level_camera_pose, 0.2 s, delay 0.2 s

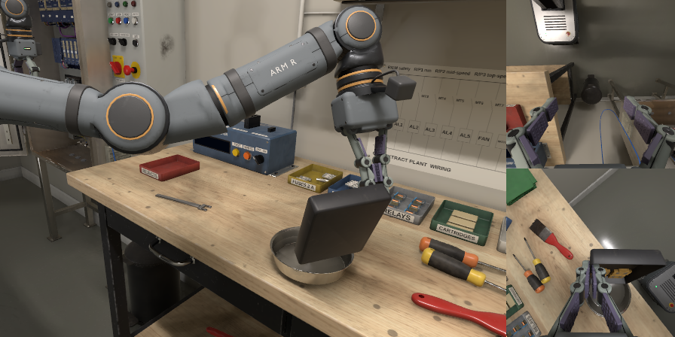R 185 191 440, 19 91 -36, -97 11 -23, 2. L -676 162 1056, 0 100 0, -78 0 62, 106. Camera 382, 2 34 94, 100 -5 0
R546548360519591464403511477002 L331541514500600500422500562106

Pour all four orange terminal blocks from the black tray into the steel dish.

R544549372536572440409513461000 L331540514500600500422500562106
